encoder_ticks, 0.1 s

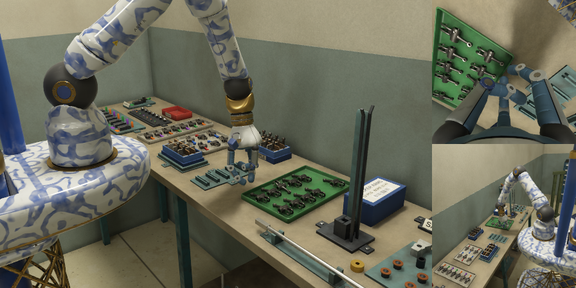R joints 32 42 23 117 -54 35 -60, 443 -144 50, -4 -21 -98, -7 98 -21, 24, tips 0 28 102, 13 8 146, -13 8 147. Torso joints 523. Base. Camera -178 -898 539, 53 77 -37, 81 -58 -4
2412,2529,2306,3381,1431,2442,1363,24,0,28,102,13,8,146,-13,8,147,523,0,0,2048

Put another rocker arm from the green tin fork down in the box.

2414,2539,2298,3376,1424,2436,1361,24,0,28,102,13,8,146,-14,8,146,523,0,0,2048
